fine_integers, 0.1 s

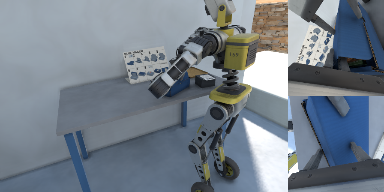R 365 3 120, 27 0 -96, 96 0 27, 84. L 394 95 118, 57 -78 -26, -34 6 -94, 14. Base. Camera -431 1036 575, 69 -59 -42, -68 -73 -8
36467,277,12021,20726,20823,2827,8374,39384,9463,11781,-9709,21068,-17512,1404,0,0,0

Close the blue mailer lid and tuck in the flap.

36379,277,12011,20771,20836,2784,8343,38250,11067,12291,-9730,21083,-17482,1227,-2,1,4
